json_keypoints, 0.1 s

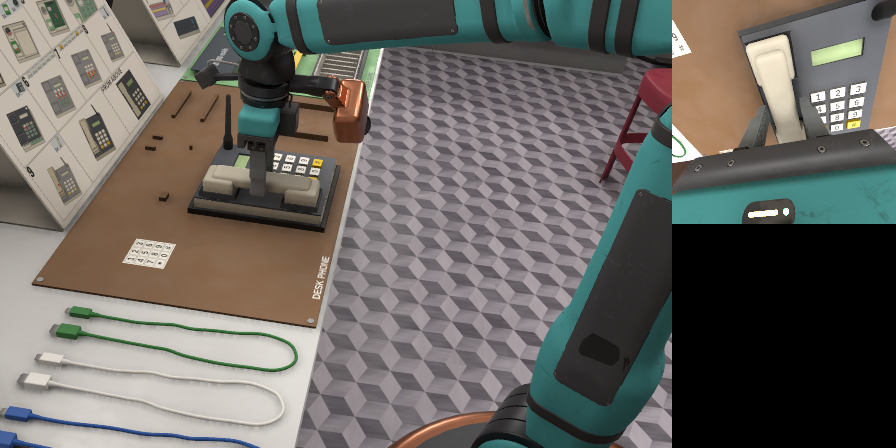R 526 -70 54, 0 0 -100, 33 -94 0, 43. Camera 49 745 635, 33 -75 -57, -89 -45 8
{"arm": {"points": [525.7, -69.8, 174.3, 515.2, -40.0, 54.3, 536.2, -99.6, 54.3]}}

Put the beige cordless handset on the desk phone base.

{"arm": {"points": [525.6, -70.0, 179.2, 515.0, -40.2, 59.2, 536.1, -99.9, 59.2]}}
